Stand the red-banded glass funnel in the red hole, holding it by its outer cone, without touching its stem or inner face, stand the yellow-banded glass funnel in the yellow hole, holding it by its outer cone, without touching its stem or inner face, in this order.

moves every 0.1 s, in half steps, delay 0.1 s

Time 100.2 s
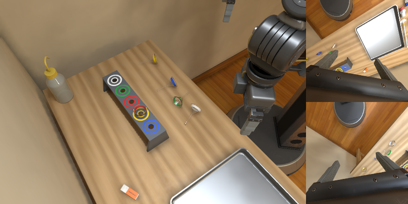C556 R559630437500600500486500401110e606534479 L549624326500600500486500401110e608543305

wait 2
L498498494501500502500
L493498482504498507500
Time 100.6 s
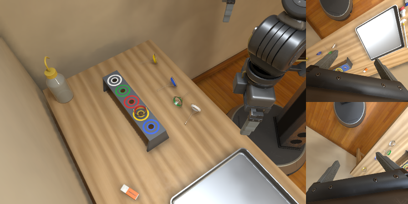C556 R559630437500600500486500401110e606534479 L549624326500600500486500401110e608543305

L490498469505498512500
L488498458507496515500
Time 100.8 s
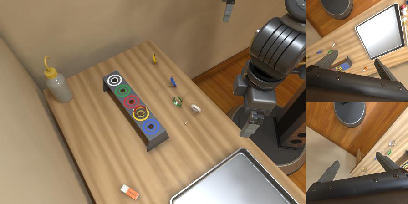C556 R559630437500600500486500401110e606534479 L548624324497600502487501401110e609544303

L486500449510496518500
L481504440511496522500
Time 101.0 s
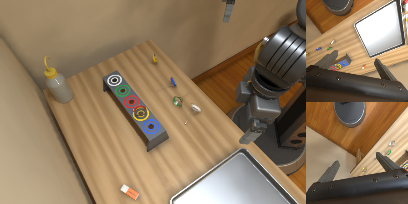C556 R559630437500600500486500401110e606534479 L547624319491600504488503401110e612546299

L478508433512496527500
L475514430512494529500
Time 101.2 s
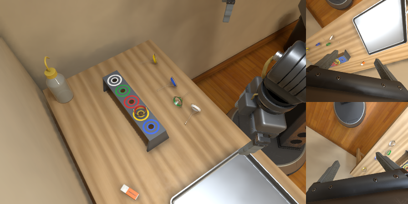C556 R559630437500600500486500401110e606534479 L545625313483598508489506401110e616551293

L475524430512494529500
L472536432512494529500
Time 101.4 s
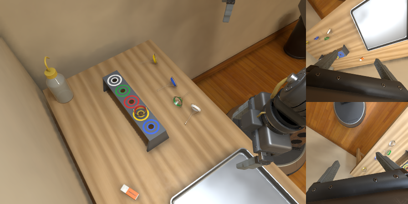C556 R559630437500600500486500401110e606534479 L542627303470594513490511401110e624562283

L467546439512496529500
L459558448512496529500
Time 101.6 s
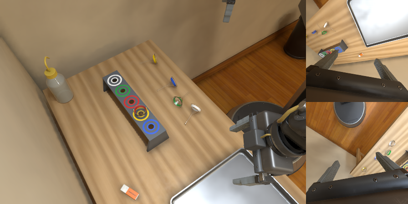C556 R559630437500600500486500401110e606534479 L540630298462591516490513401110e626567280

L451566466512498529500
L442572486510498528500
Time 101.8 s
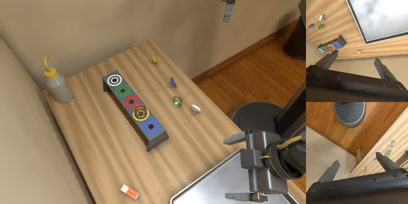C556 R559630437500600500486500401110e606534479 L535637293453586520490517402110e629580274

L433576507509500526500e476638484
L423576530508504525500e460640499
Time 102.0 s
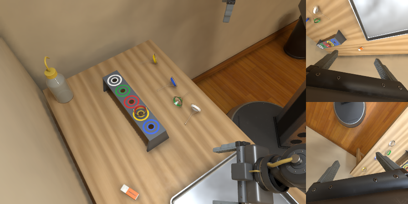C556 R559630437500600500486500401110e606534479 L529644292445580523488520403110e628593271

L413570555506508523500e440634516
L407560575502510522500e431614529
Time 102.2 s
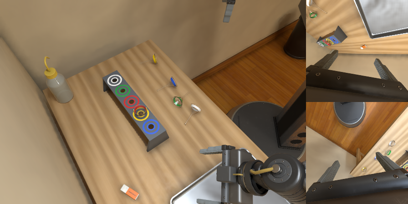C556 R559630437500600500486500401110e606534479 L521652296439575526484521404110e625608271

L403546596501510520500e418598542
L406534612498512520500e417584551
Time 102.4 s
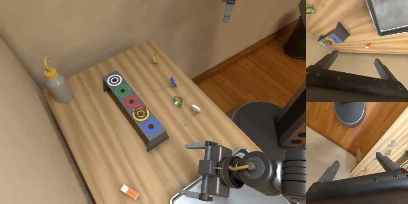C556 R559630437500600500486500401110e607534479 L508660307434569530478521405110e613625276

L408518621495514519500e412570560
L415506629494516518500e409552566
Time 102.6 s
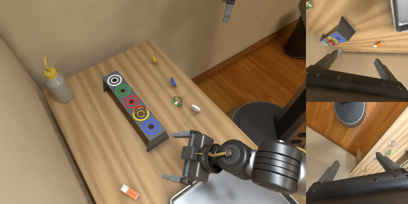C556 R559630437500600500486500401110e607534479 L501662316432566532473518405110e609629279

R501500502 L423492629493516516500
L432484624492516515500
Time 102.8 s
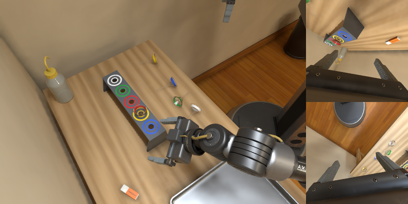C556 R559630437500600500486500401110e606534479 L492662329430562535467515407110e599635286

L441478617492514515500
L454474604490512513500
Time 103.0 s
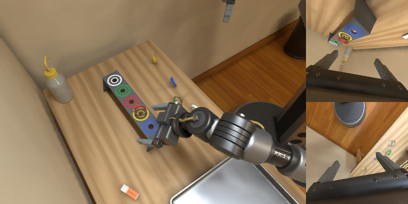C556 R559630437500600500486500401110e606534479 L485660342429560537461510409110e590638293

L465472589492510512500
L474474571493508511500
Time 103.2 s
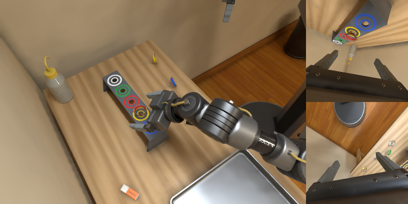C556 R559630437500600500486500401110e606534479 L481658352428558538457505410110e584639299

L482482554495506507500
L490488532498504504500
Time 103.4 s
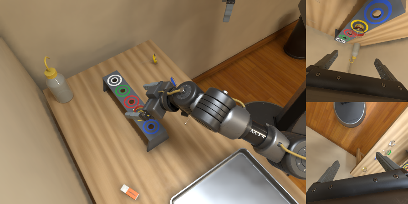C556 R559630437500600500486500401110e606534479 L478655359427556539454501411110e579639304

L496494514498502501500
hold
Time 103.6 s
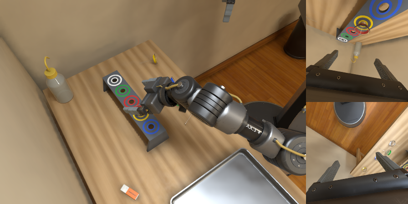C556 R559630437500600500486500401110e606534479 L477654362427556539453500412110e577639306

hold
hold
L500526500500500500460
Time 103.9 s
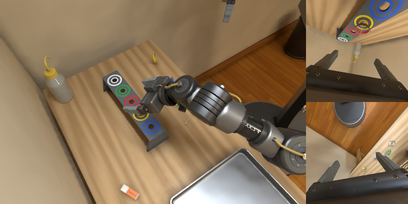C556 R559630437500600500486500401110e606534479 L477654362427556539453500412110e577639306

L500554500
L501574502e520534496
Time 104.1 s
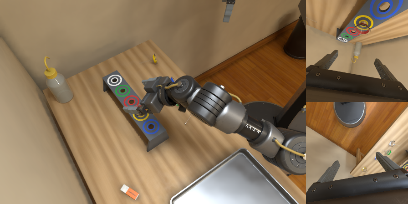C556 R559630437500600500486500401110e606534479 L477656362427556539453500412109e577640306

L500576500e520532496
L500566500
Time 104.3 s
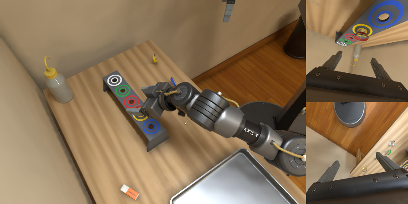C556 R559630437500600500486500401110e606534479 L477663362427556539453500412080e579643306

L501554502
L501538502
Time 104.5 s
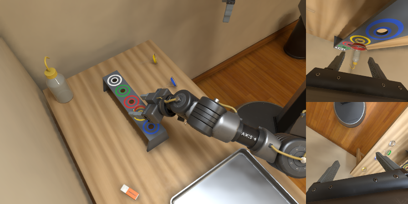C556 R559630437500600500486500401110e606534479 L477672362427556539453500412070e581647307

L502526499
L502512499
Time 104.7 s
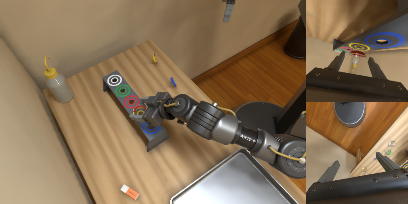C556 R559630437500600500486500401110e607534479 L477675362427556539453500412070e582648307

hold
hold
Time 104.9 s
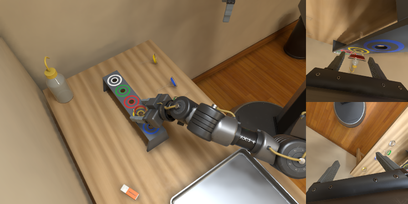C556 R559630437500600500486500401110e607534479 L477677362427556539453500412070e582649307

L500500500500500500476
hold
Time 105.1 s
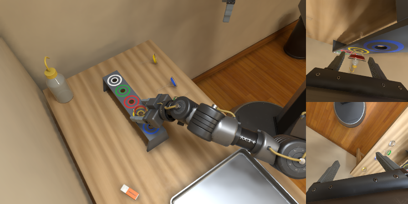C556 R559630437500600500486500401110e607534479 L477677362427556539453500412070e582649307

hold
hold
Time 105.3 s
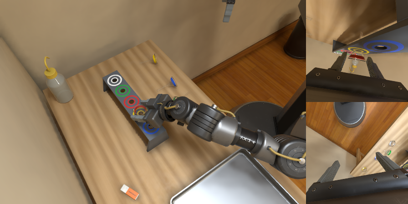C556 R559630437500600500486500401110e607534479 L477677362427556539453500412049e582649307

hold
hold
L501494502500500500496
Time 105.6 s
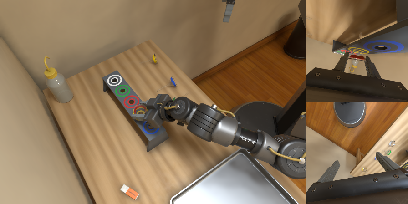C556 R559630437500600500486500401110e607534479 L477677362427556539453500412049e582649307

L500470500500496500500
L500442500500492500500
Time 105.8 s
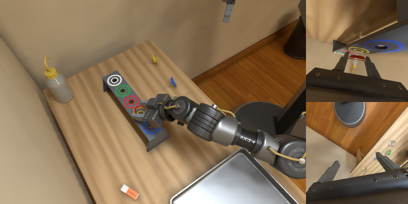C556 R559630437500600500486500401110e607534479 L477676362427556539453500412049e582649307

L500420500500488500500
L500418500500488500500
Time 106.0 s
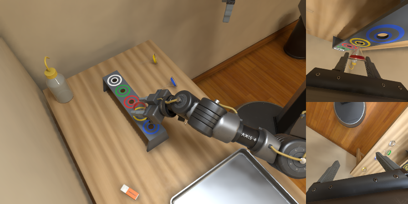C556 R559630437500600500486500401110e607534479 L477669362426556536456500410049e581647306

L495426504500488500500
L492440512500490500500
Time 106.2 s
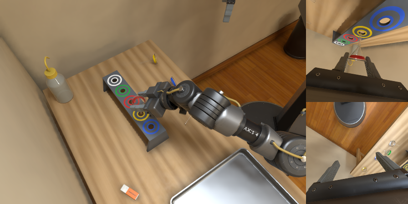C556 R559630437500600500486500401110e606534479 L477660362424556533460500408049e579644306

L482458528500492500500
L471476543500492500500
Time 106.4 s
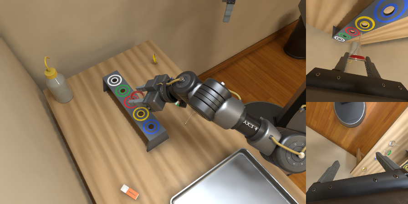C556 R559630437500600500486500401110e607534479 L476655363423556530463500407049e577641308

L463494552500490500500
L464508551500490500500
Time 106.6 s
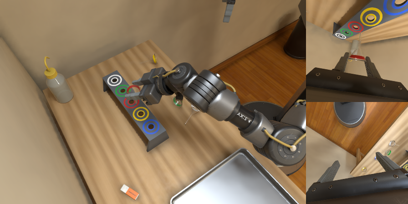C556 R559630437500600500486500401110e607534479 L473653368422556528466500406049e573640312

L474520537500490500500
L485526523500492500500
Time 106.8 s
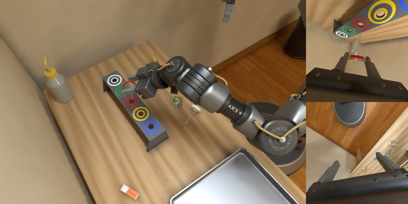C556 R559630437500600500486500401110e607534479 L469654373421556525469500405049e569640318

L495520509
hold
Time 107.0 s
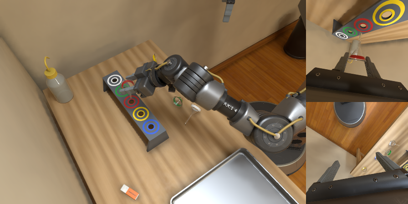C556 R559630437500600500486500401110e607534479 L467657375421556523472500404049e568641321

hold
hold
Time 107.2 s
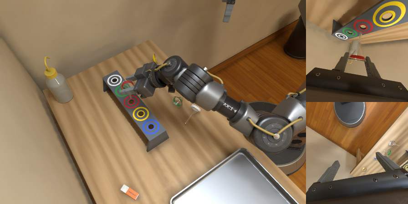C556 R559630437500600500486500401110e607534479 L467658375421556523472500404049e568642321

hold
hold
L500524497498500501500
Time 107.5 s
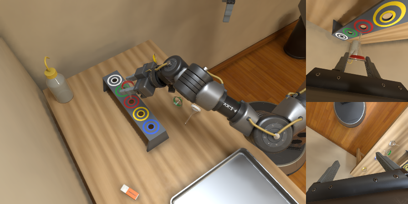C556 R559630437500600500486500401110e607534479 L468658375421556523472500404049e568642321

L500550497496500501500
L502568499496500501500
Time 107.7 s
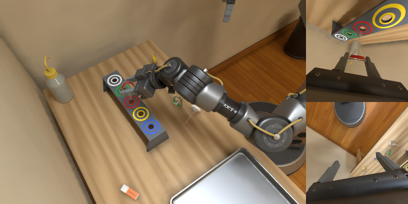C556 R559630437500600500486500401110e606534479 L468663375421556523472499404049e570644321

L501568502496500501500
L500558503e512520498
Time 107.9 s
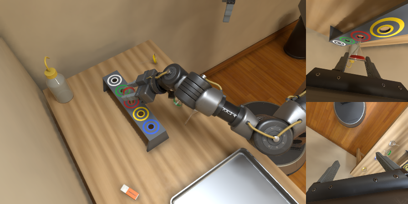C556 R559630437500600500486500401110e606534479 L468668375420556522472498404049e571646321

L500544503
L502528499
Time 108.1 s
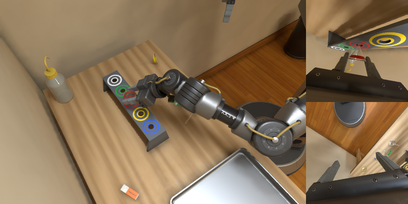C556 R559630437500600500486500401110e606534479 L467675375420556521472497404049e572649321

L503516500
hold
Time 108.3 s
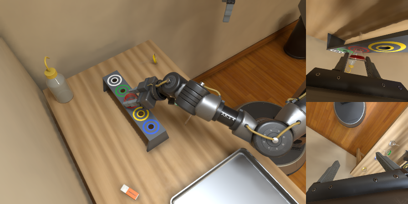C556 R559630437500600500486500401110e606534479 L468676375420556521472497404049e573650321

hold
L500500500
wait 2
L500500500500500500521
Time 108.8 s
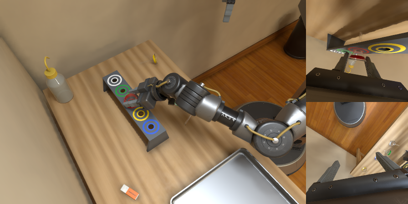C556 R559630437500600500486500401110e607534479 L468677375420556522472497404049e573650321

hold
hold
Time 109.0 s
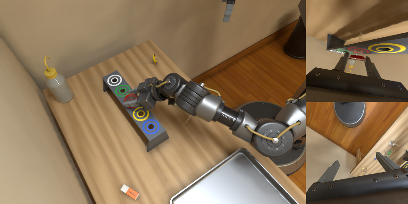C556 R559630437500600500486500401110e607534479 L468677375420556522472497404050e573650321

hold
hold
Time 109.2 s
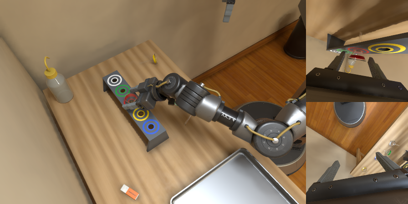C556 R559630437500600500486500401110e607534479 L468677375420556522472497404070e573650321

hold
L501486502
L501460502499498498500
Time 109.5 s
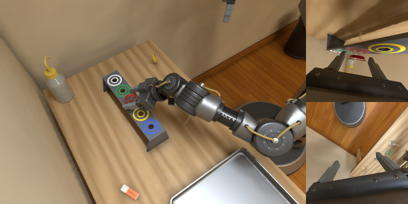C556 R559630437500600500486500401110e607534479 L468677375420556522472497404070e573650321

L502442506500496497500
L506440516501494494500
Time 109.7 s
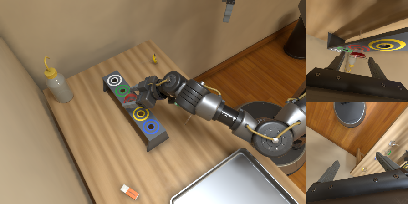C556 R559630437500600500486500401110e607534479 L468672375420557521473497404070e571647321

L512456537501494492500
L519470557499492490500
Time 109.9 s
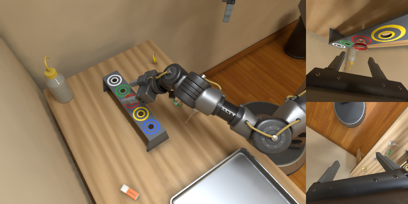C556 R559630437500600500486500401110e607534479 L468667376421558520474498403070e570646322

L526488575498490488500
L532502588500488487500
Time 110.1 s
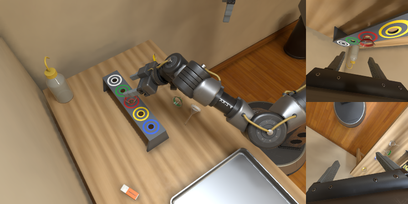C556 R559630437500600500486500401110e607534479 L470664382422561518477499403070e567645327

L535514598500488487500
L536516600500488487500e475498599
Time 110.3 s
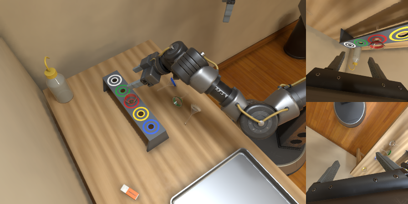C556 R559630437500600500486500401110e607534479 L473664391424564515480499402070e564645335

L535516598500486487500
L535518598500486487500
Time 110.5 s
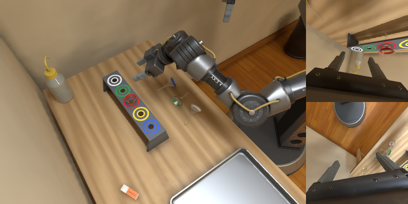C556 R559630437500600500486500401110e606534479 L478666403427568511486500401070e560645350

L535526598498486486500
L534528597498486486500
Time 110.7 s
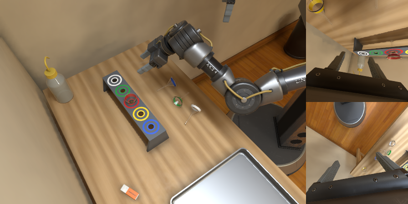C556 R559630437500600500486500401110e606534479 L480668411429570508490501401070e560645356

L534532594500486487500
L533540590500486487500e514510592
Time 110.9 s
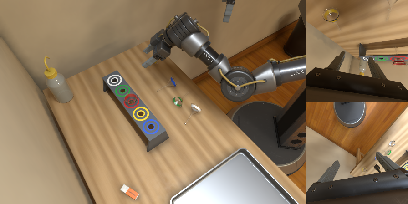C556 R559630437500600500486500401110e606534479 L484671421433574504495501400070e559645368

L531546581499488490500e517508577
L525548568499488490500
